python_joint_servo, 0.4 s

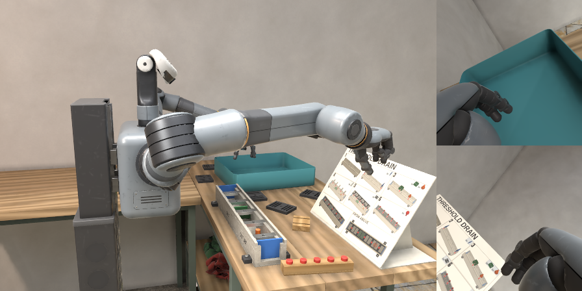R joints 52 116 -41 117 123 -24 -8, 589 -343 329, 45 22 -87, 79 37 50, 31, tips 17 23 124, 26 71 124, 6 70 124, -13 40 66. L joints 25 116 -43 106 98 -36 34, 525 549 135, 0 -12 -99, -95 -32 4, 91, tips 17 7 124, 28 -100 125, 6 -100 124, -13 -40 66. Torso joints 587. Base. Camera 14 -1108 565, 22 95 -21, 97 -22 0
right.servo_j([0.908, 2.033, -0.719, 2.046, 2.155, -0.425, -0.132])
right.gripper.move(0.031)
right.move_thumb(0.017, 0.023, 0.124)
right.move_index(0.026, 0.071, 0.124)
right.move_middle(0.006, 0.070, 0.124)
right.move_ring(-0.013, 0.040, 0.066)
left.servo_j([0.439, 2.026, -0.744, 1.844, 1.709, -0.623, 0.587])
left.gripper.move(0.091)
left.move_thumb(0.017, 0.007, 0.124)
left.move_index(0.028, -0.100, 0.125)
left.move_middle(0.006, -0.100, 0.124)
left.move_ring(-0.013, -0.040, 0.066)
torso.move(0.587)
base.move(0.000, 0.000, 0.000)

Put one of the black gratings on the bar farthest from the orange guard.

right.servo_j([0.908, 2.033, -0.719, 2.046, 2.154, -0.425, -0.131])
right.move_index(0.025, 0.070, 0.124)
right.move_middle(0.006, 0.071, 0.124)
left.servo_j([0.350, 2.042, -0.782, 1.694, 1.479, -0.692, 1.038])
left.move_thumb(0.017, 0.007, 0.123)
left.move_index(0.029, -0.100, 0.125)
